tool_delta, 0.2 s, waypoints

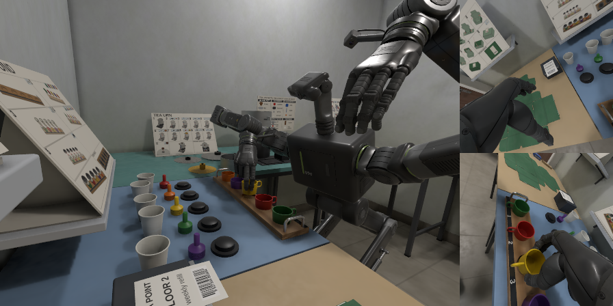R 78 266 716, 0 100 0, -16 0 -99, 47, tips 15 13 125, 24 75 125, 7 75 126, -10 43 56, -22 41 51. L 227 24 370, 0 100 0, 82 0 57, 96, tips 15 12 123, 21 -106 124, 4 -106 125, -13 -107 122, -28 -104 102. Base. Camera 327, 1 21 98, 100 -3 0

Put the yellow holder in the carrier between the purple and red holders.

R500501504501498500485t500512499i500496500m500493498r500500500l501500500 L500500500 B500500500
